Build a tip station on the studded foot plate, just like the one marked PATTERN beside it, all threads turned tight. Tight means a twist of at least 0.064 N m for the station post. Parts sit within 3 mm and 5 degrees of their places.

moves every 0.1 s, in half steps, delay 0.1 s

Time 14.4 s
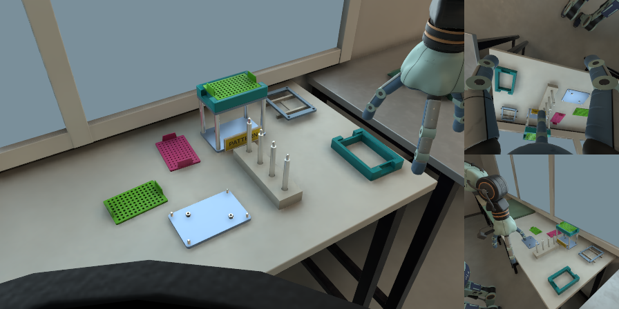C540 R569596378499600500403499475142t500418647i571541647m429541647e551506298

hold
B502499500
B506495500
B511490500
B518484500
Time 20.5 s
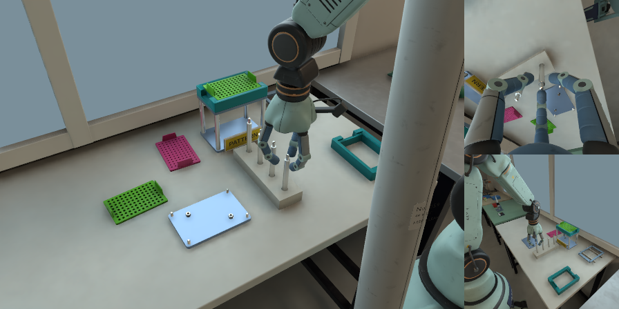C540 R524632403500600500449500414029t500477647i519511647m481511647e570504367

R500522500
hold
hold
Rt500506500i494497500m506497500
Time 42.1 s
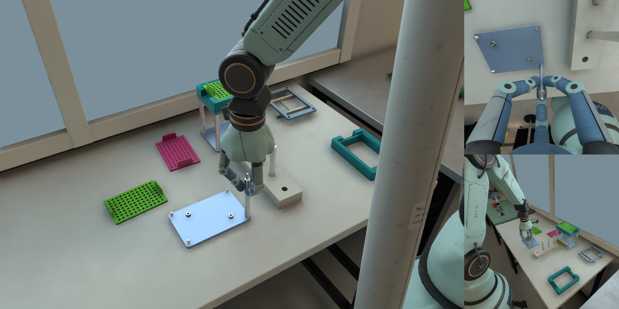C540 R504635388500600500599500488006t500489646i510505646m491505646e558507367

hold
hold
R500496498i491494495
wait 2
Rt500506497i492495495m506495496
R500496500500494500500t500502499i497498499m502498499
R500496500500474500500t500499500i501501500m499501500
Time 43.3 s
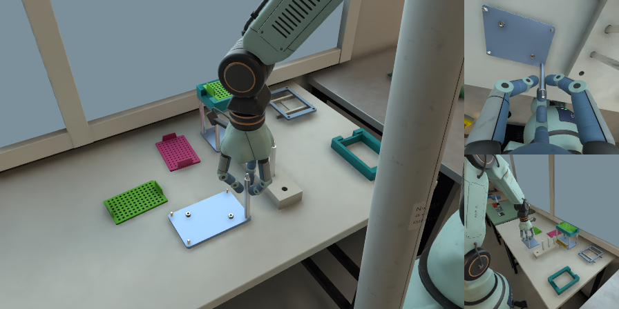C540 R504634388500600500594500534015t500485646i514508647m487508646e558507367

R500500500500388500500i502501500
R502500500500386500500
R502500500500386500500
R500500500500386498500
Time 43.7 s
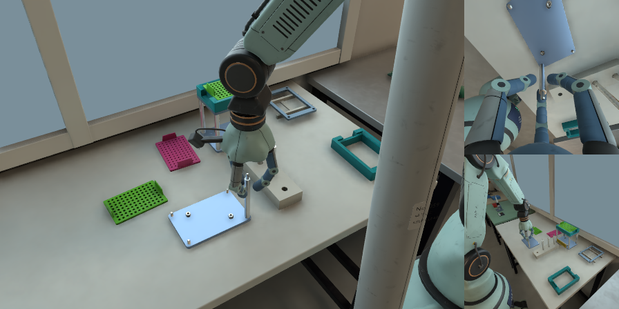C540 R504634388500600500537500593021t500481646i517509646m484509646e558507367

R500500500500384498500
R500500500500388500500
R500500502500386500500
R500500502500384498500
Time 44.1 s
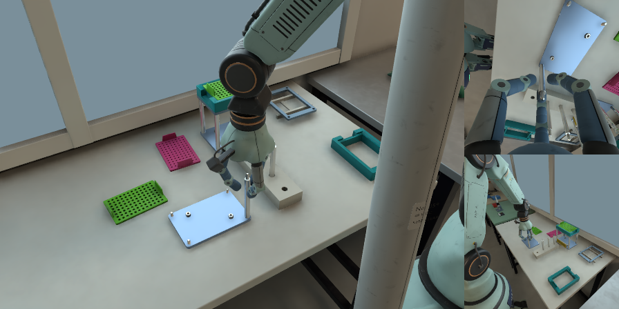C540 R504634388500600500453500588021t500481646i517509646m484509646e558507367

R500500500500386498500
R500500498500386500500
R500500500500386500500
R500500500500386498500
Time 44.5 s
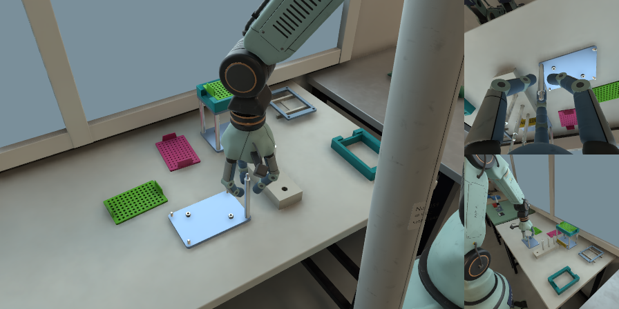C540 R504634388500600500402500522021t500481646i517509646m484509646e558507367

R500500500500384498500
R500500500500386500500
R500500500500386500500
R500500500500388500500
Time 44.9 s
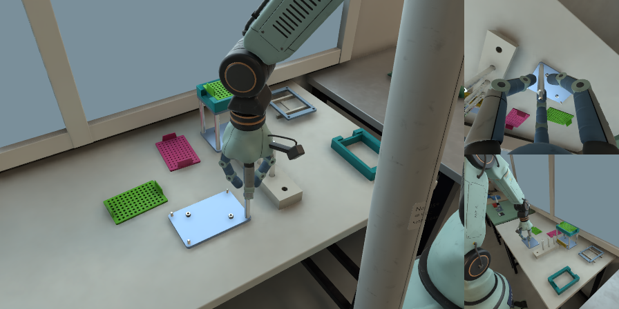C540 R504634388500600500421500439021t500481646i517509646m484509646e558507367

R500500500500386500500
R500500500500386500500
R500500500502384498500
R500500500502388498500
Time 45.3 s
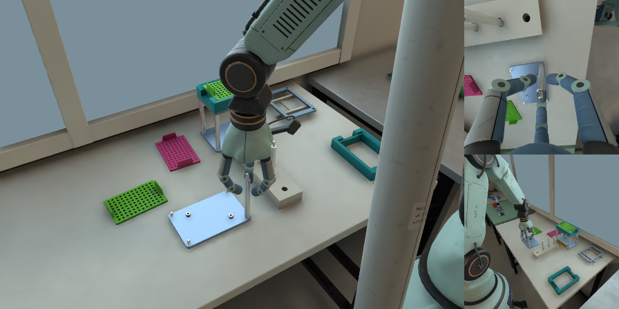C540 R504634388500600500494500400021t500481646i517509646m484509646e558507367

R500500500500384500500
R500500500500386500500
R500500500500392500500
R500500500500432500500
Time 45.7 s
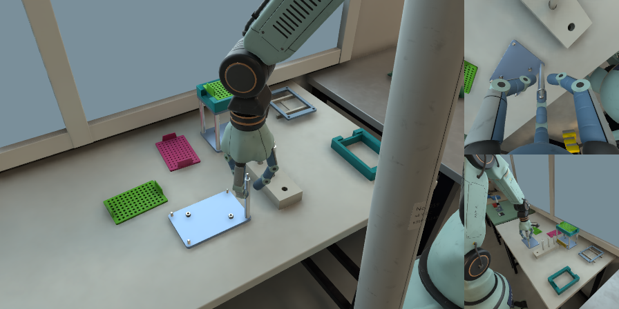C540 R504634388500600500571500430021t500481646i517509646m484509646e558507367

hold
R500500500500496500500
hold
hold
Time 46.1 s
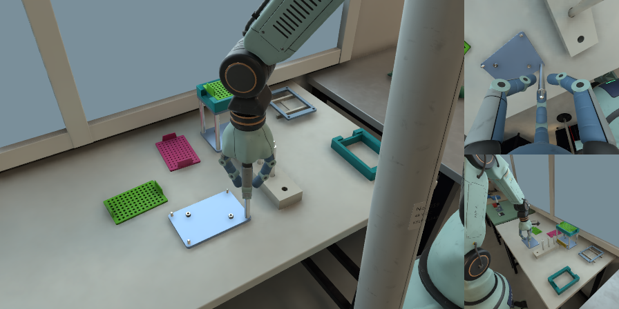C540 R504634388500600500584500446021t500481646i517509646m484509646e558507367

hold
hold
hold
R500502500
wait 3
Rt500504500i496498500m504498500
R500500500500502500500
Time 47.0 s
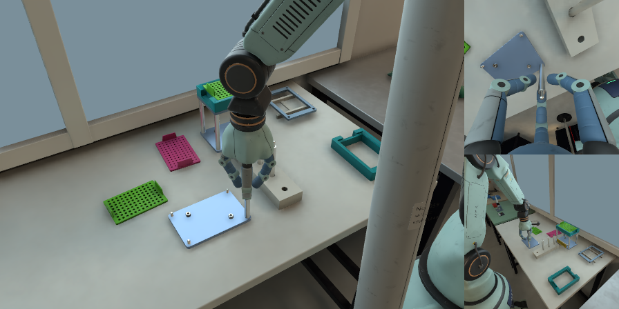C540 R504635388500600500584500446021t500481646i517509646m484509646e558507367

Rt500504500i496498500m504498500
R500500500500504500500t500504500i496498500m504497500
R500500500500504500500t500504500i496498500m504498500
R500500500500514500500t500501500i499499499m501499499
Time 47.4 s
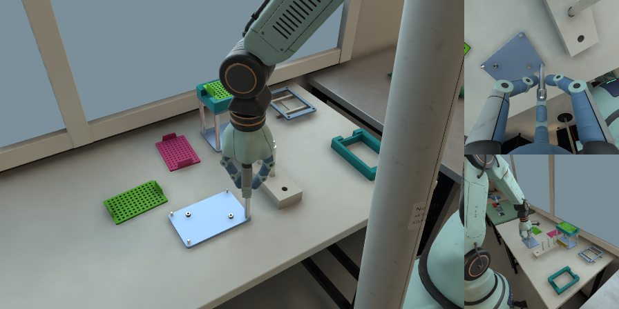C540 R504635388500600500583500444012t500486646i513507647m488507647e558507367

R500500500500554500500t500504498i494496497m506497497
R500500500500594500500t500508496i489494494m510494494
R500500500500612500500t500510494i486493492m513492492
R500500500500618500500t500511495i486493492m513492492
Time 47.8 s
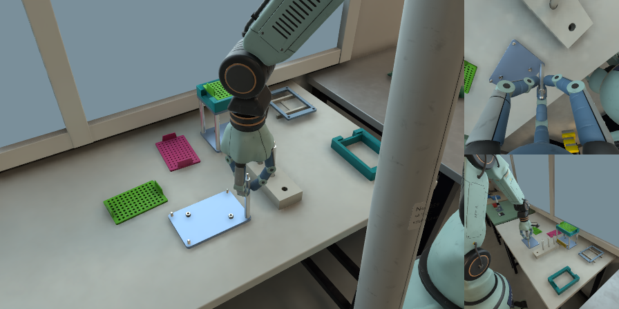C540 R504635388500600500556500417007t500488646i511505646m491506646e558507367

R500500500500618502500t500510495
R502498500500618502500
R502498500500618500500
R500498500500616500500
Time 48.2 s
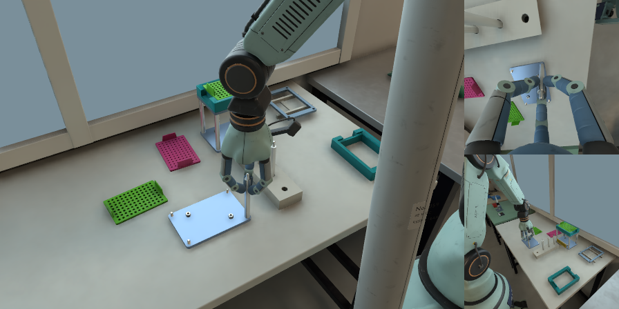C540 R504635388500600500470500405006t500488646i510505646m491505646e558507367

R502498498500618500500
R502498498500618502500
R502498498500618502500
R502498498498620500500
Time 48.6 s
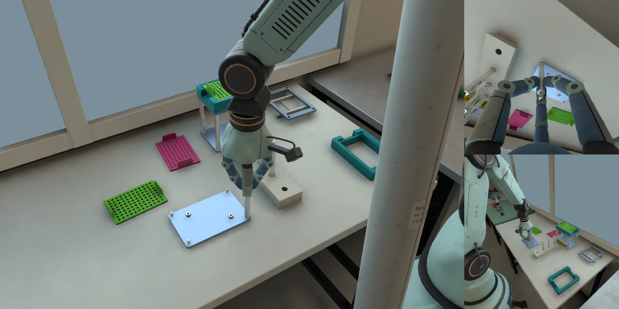C540 R504635388500600501407500462006t500488646i510506646m491505646e558507367

R502498498498616500500
R500498498500618500500
R500498498500620500500
R500498498500620502500
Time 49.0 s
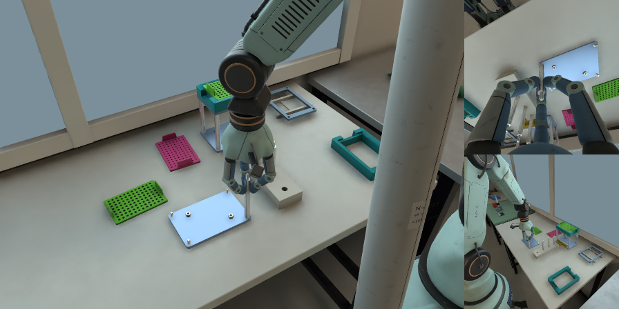C540 R504635388500600500412500548006t500489646i509506646m490505646e558507367

R500498498500620502500
R500498498500618502500
R500498498500618500500
R500498498500620500500
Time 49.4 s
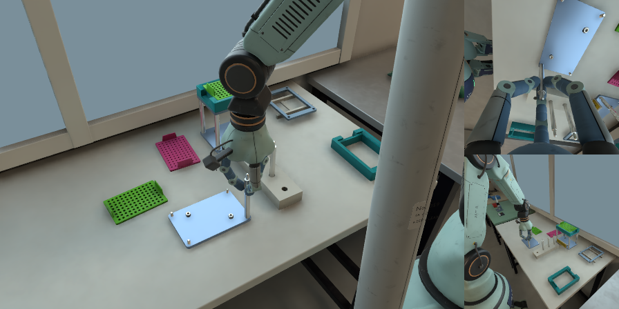C540 R504635388500600500482500598006t500489646i509506646m491505646e558507367

R500498498500618502500
R500498498500618502500
R500498498500618502500
R500498498500618500500
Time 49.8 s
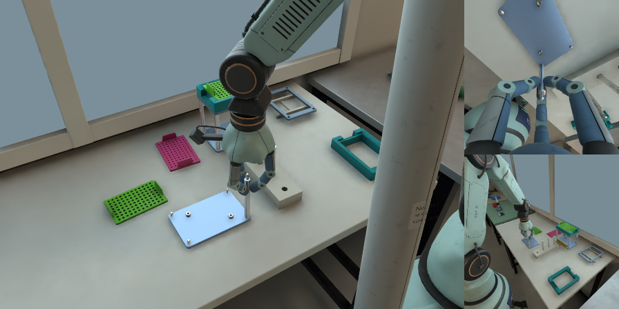C540 R504635388500600500566500575006t500489646i510506646m491505646e558507367

R500498498500618500500
R498498498500610502500
R500498500500570502500
R500498500500526500500
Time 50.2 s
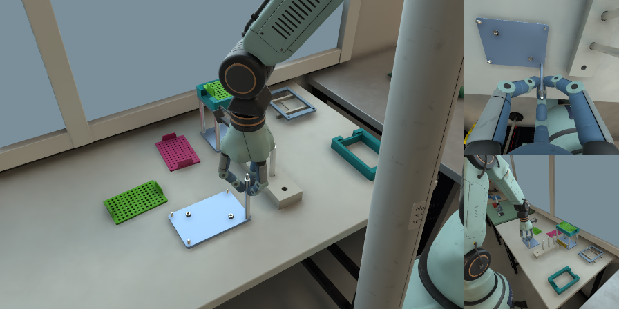C540 R504635388500600500600500499006t500489646i510506646m491505646e558507367

Rt500508496i490493494m510494494
Rt500506496i492494495m508495495
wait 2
Rt500507497i492495495
R498496498
hold
Rt500507496i490494494
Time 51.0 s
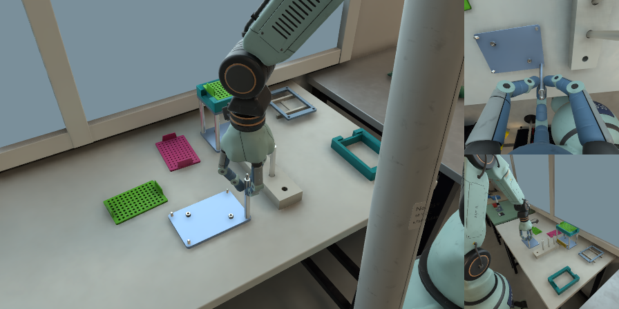C540 R504635388500600500599500487007t500489646i511506646m491505646e558507367

Rt500508496i489493493m510493494
Rt500509495i487492492m511492493
R500496500500498500500t500505498i493496497m506496497
R500496500500496500500t500499500i500500501m500501500
R500498500500484500500t500498500i502501500m498501500
R500498500500466500500t500496500i504502500m496502500
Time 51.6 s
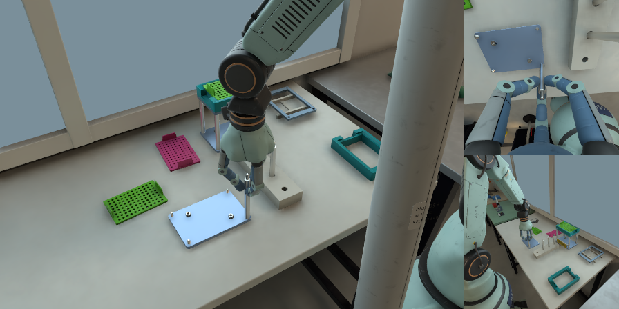C540 R504635388500600500600500490009t500488646i511507647m490506647e558507367

R500498500500436500500t500494500i505502499m494503500
R500500500500406500500i504502500
R500502500500390500500t500497501
R500500500500384498500
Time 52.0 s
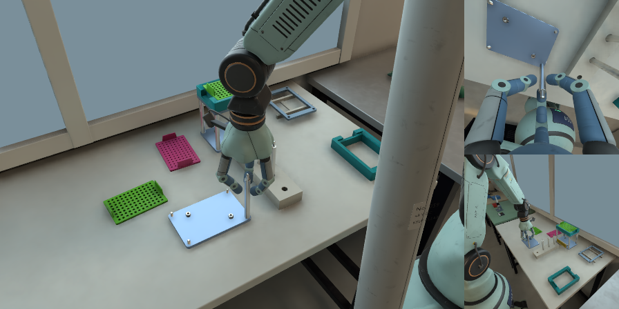C540 R504634388500600500589500545020t500482646i516509646m485509646e558507367

R500500500500382498500
R500500500500382500500t500499500
R500500500500382500500
R500500500500384500500
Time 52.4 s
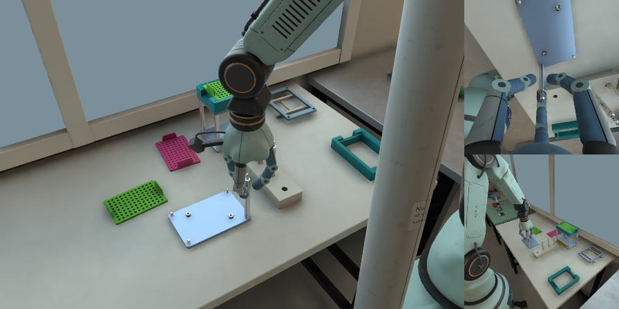C540 R504634388500600500521500598021t500481647i516509647m484509647e558507367

R500500500500382498500
R500500500500382498500
R500500500500380500500
R500500500500380500500
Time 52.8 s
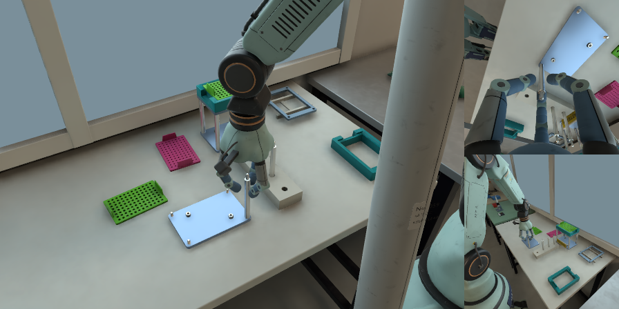C540 R504634388500600500437500577022t500480647i516509647m484509647e558507367

R500500500500382498500
R500500500500380498500
R500500500500380500500
R500500500500382500500
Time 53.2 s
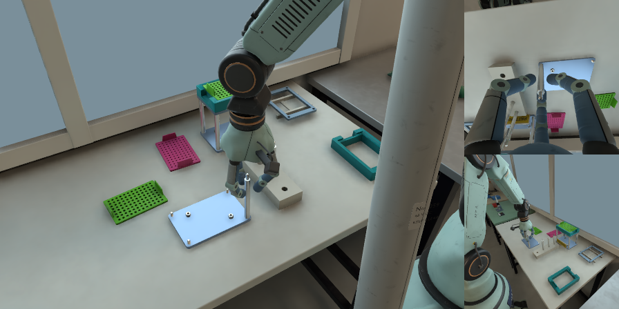C540 R504634388500600500400500499022t500480647i516509647m484509647e558507367

R500500500500380498500
R500500500500380498500
R500500500500406500500
R500500500500456500500
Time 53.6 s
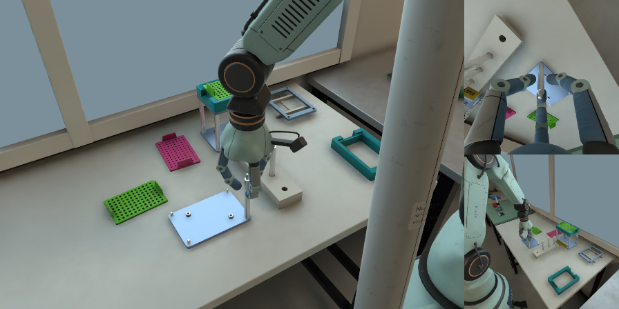C540 R504634388500600500437500422022t500480647i516509647m484509647e558507367

hold
hold
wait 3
R500502500
hold
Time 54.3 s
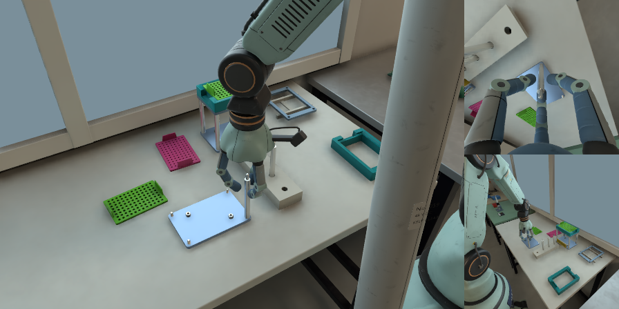C540 R504634388500600500445500416022t500480647i516509647m484509647e558507367

hold
hold
R502500502t500505500i496498500m504498500
R503500504500502500500
Rt500505500i495498500m504498500
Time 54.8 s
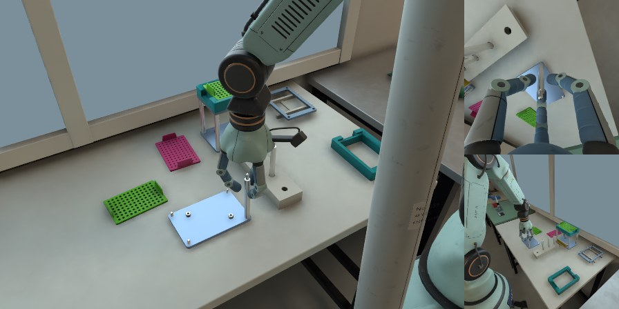C540 R504635388500600500445500416021t500481647i516509647m484509647e558507367

R500500500500502500500t500505500i495498500m504497500
R500500500500504500500t500505500i495497500m504497500
R500500500500512500500t500505500i495497500m504497500
R500500500500548500500t500501500i498499499m502499499
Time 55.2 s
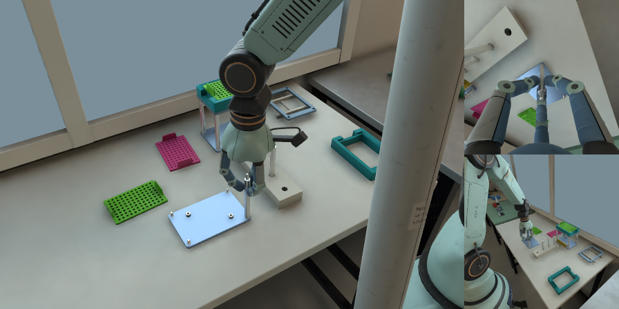C540 R504635388500600500443500418009t500488647i511507647m489506647e558507367

R498500500500584500500t500507496i490494494m510494494
R498500500500598502500t500513491i482490487m518489487
R498500500500602502500t500517489i477488483m522487484
R498500502500604500500
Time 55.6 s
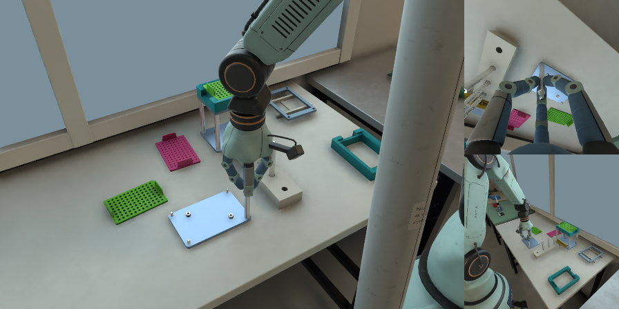C540 R504635388500600500410500457006t500489646i510505647m490506646e558507367

R499498504500606500500t500516491i478489485m520488486
R499498504500602500500
R501498504500600500500
R501498504500576500500
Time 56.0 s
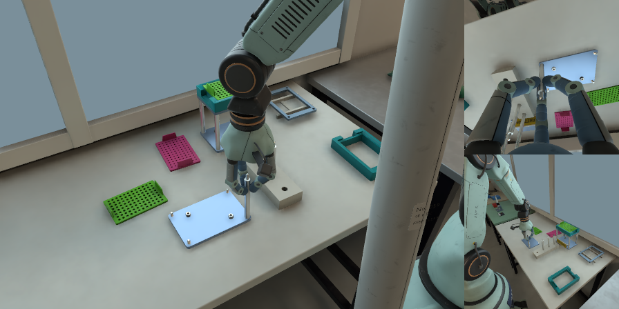C540 R504635388500600500406500533005t500489646i510505646m491505646e558508367

R501498504500556502500
R501498504500544502500
R501498504500542500500
R501498504502542500500
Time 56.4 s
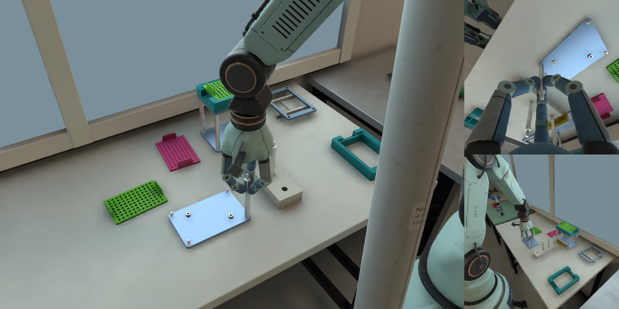C540 R504635388500600500431500573005t500489646i510504646m491505646e558507367

R501498504502542500500
R502498502500542500500i476492484m517487487
R502498502500542500500
R501498504500542500500t500517490i475494484
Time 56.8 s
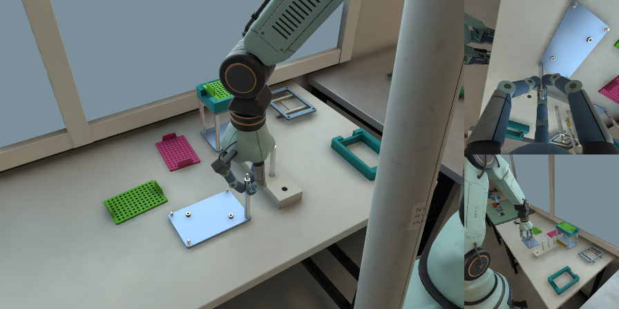C540 R504635388500600500458500591006t500489646i511502646m492506646e558507367

R503498504500542500500
R502498502500542500500i474495484m515485487
R500498502500540500500
R500498502500540500500
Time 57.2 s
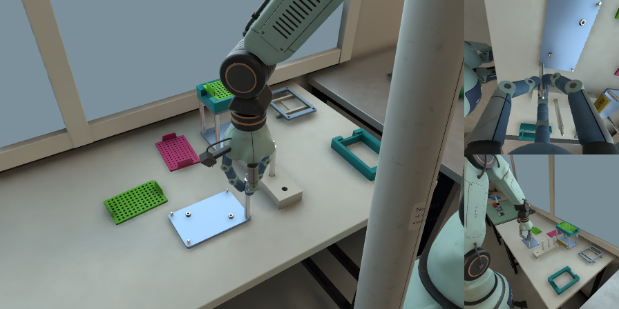C540 R505635388500600500488500599005t500489646i512502646m494507645e558507367

R502498502500542502500t501517491i473496484m513484488
R502498502502544502500
R502498502502542500500t501517491i472498484m512482488
R500498502500542500500t501517490
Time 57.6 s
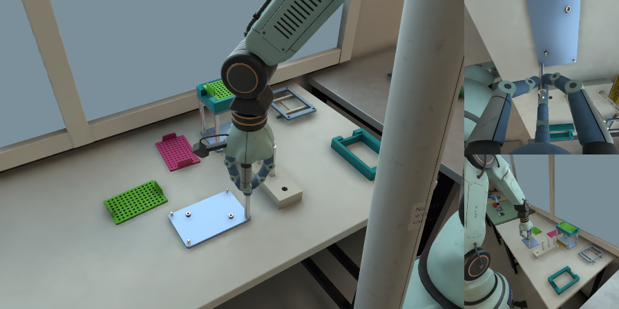C540 R505635388500600500520500598005t500489646i512501646m494507645e558507367

R502498502500542500500
R502498502500542500500t501517490i471500484m511481488
R502498502500542500500t501517490m510480488
R504498501500542500500t502517490i471502484m510478488
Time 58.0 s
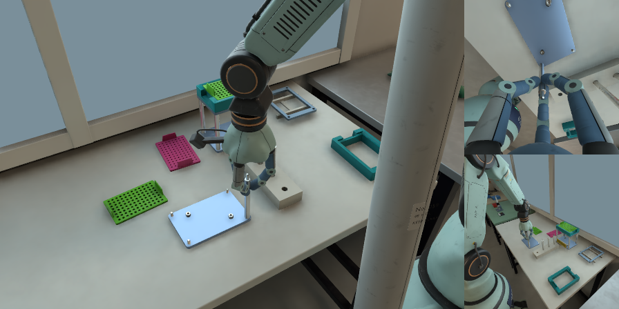C540 R505635388500600500549500587005t500489646i512500646m494508645e558507367

R504498501500544500500t502517490m510477487
R504498501500544500500t502517490i471504484
R504498501500544500500t502517490i470504484
R504498501500542500500t502517490m510477487
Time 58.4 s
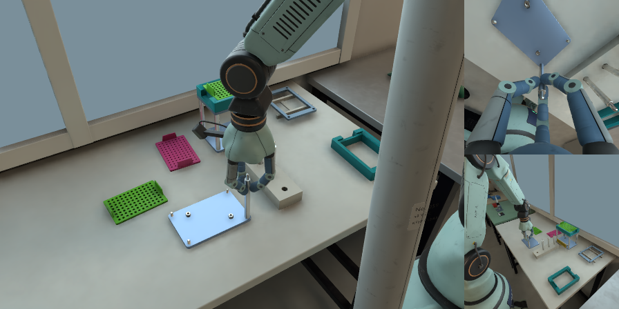C540 R504635388500600500574500567005t500489646i512499646m493507646e558507367

R506498499500542500500t502517490i471505485
R506498499500544500500t502517490m511476486
R506498499500544500500t502517490
R505498497500542500500t502517490
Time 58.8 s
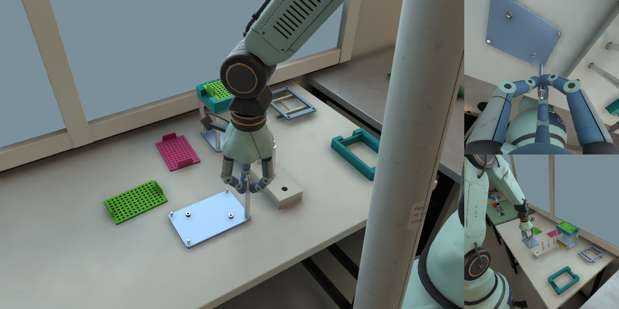C540 R504635388499600500591500541005t500489646i510499645m493508646e558507367

R505498497500542498500t502517490i473506486
R505498497500542498500t502518489m511474485
R505498495500540500500t502518489i475507487
R505498495500526500500t502517490
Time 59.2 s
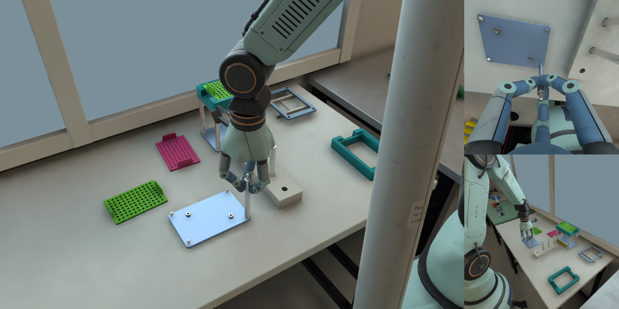C540 R504635388500600500599500511005t500489646i509498645m493509646e558507367

Rt502517490
Rt502517489
Rt502517489m511473485
Rt502513493i481504491m511481489
R505496495500502500500t501504498i494500497m504494497
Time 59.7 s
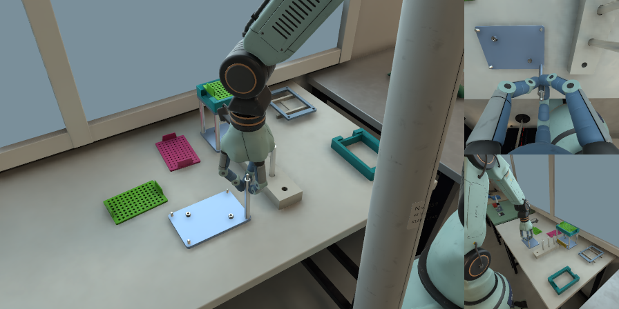C540 R504635388500600500600500499005t500490645i509497644m494510645e558507367

Rt500499500i501501500m499500500
R505498497500502500500t500497500i502503500m496501500
R504496497500500500500t500496500i503504500m494502500
R504488497500486498500t500489500i510510501m487503501
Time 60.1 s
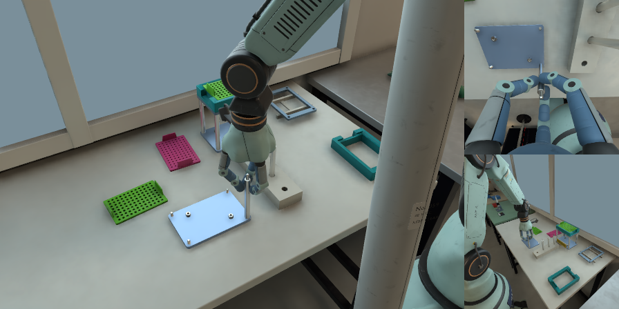C540 R505635388500600500600500497011t500486646i513497645m493511645e558507367

R502476500500468498500t500488500i511512501m489502501
R500458500500444500500t500493500i508514501m492500501
R500446502500422500500t500499500i502508501m496499501
R508448517500406500500i499503500
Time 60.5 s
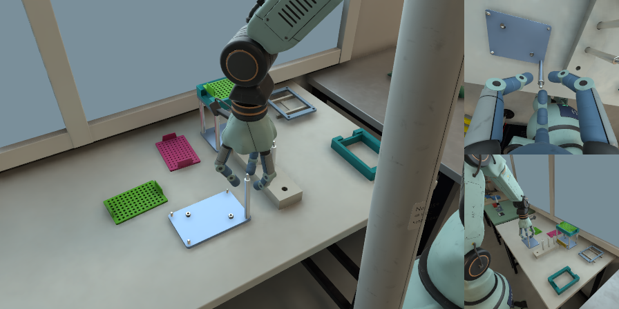C540 R505628388500600500596500529031t500475646i522510646m482512646e562506365

R517460533500400498500i498500500
R525476550500398498500
R531490561500398498500
R534496564500398498500
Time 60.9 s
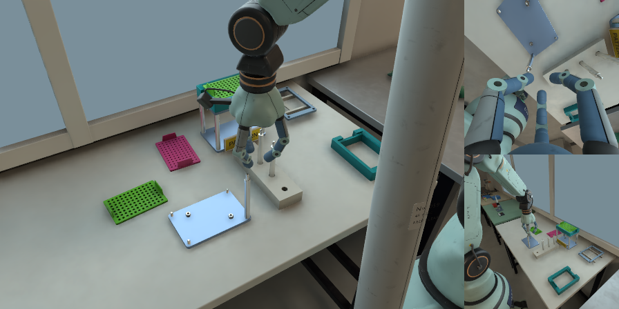C540 R509620396500600500550500586030t500477646i520512646m481511647e568503363

R532498563500398500500
R529506559500402500500i500500501
R528514553502414498500
R520516539502434498500
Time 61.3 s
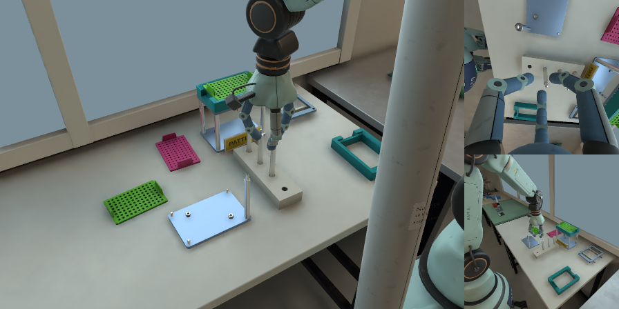C540 R516621409500600499479501598030t500477646i520512647m480511647e569504367

R511512524502456500500
R506508511500478500500
R503502504500492500500
hold
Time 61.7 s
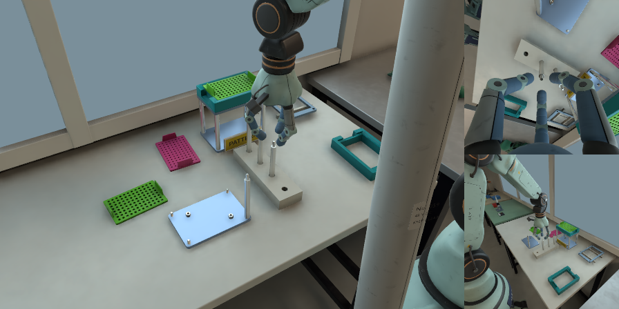C540 R518623414500600499453500588030t500477646i520512647m480511647e568505370

hold
R500514500
R500530502
R500540502
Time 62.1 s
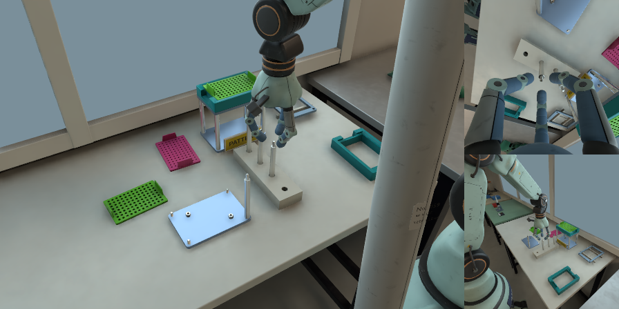C540 R518625414500600500452500588030t500477646i520512647m480511647e568506370

R500542500
R500540500
R500534500
R500518500
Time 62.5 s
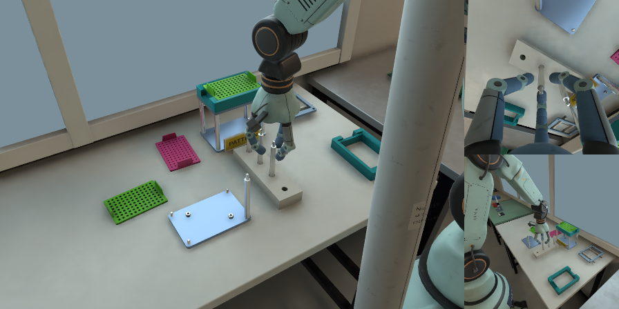C540 R518634414500600500452500588030t500477646i520512647m480511647e564508374

hold
hold
R500500500t500505501i494497500m505497500
Rt500511501i489494500m511494500
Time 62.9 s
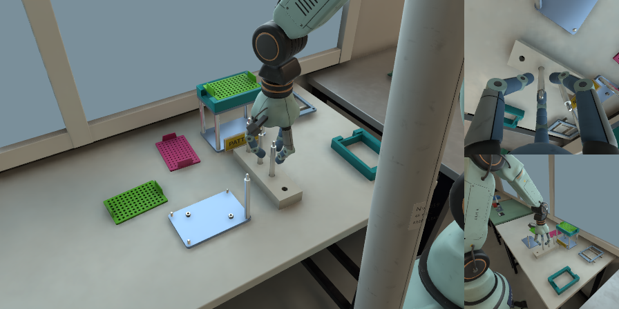C540 R518635414500600500453500588030t500477646i520512647m481511647e563509375

Rt500512500i489494500
Rt500504498i495497498m505497498
Rt500508496i490494495m510494495
Rt500511494i486491491m514492491
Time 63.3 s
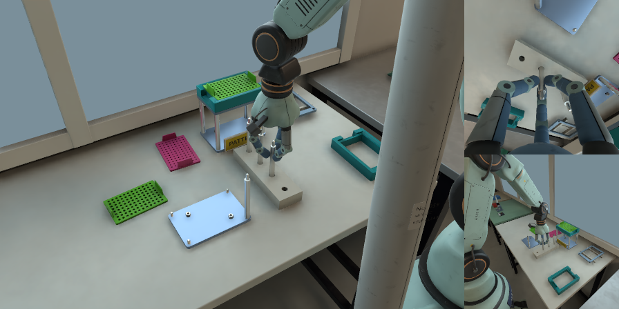C540 R518635414500600500453500588010t500487646i511507647m489506647e562509376

R500498500t500513495i485491492m515491492
R500484500i486492492
R500468500
R502458500t500511494
